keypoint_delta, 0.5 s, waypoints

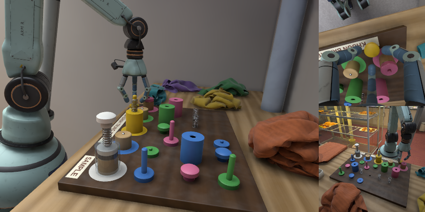R -86 226 786, 0 100 0, 81 0 59, 46, tips 0 -31 146, 27 15 146, -27 15 146. Base. Camera 297, 1 31 95, 100 -4 0

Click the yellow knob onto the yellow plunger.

R499508500497501497504501502t500500500i501500500m499500500 B500500500
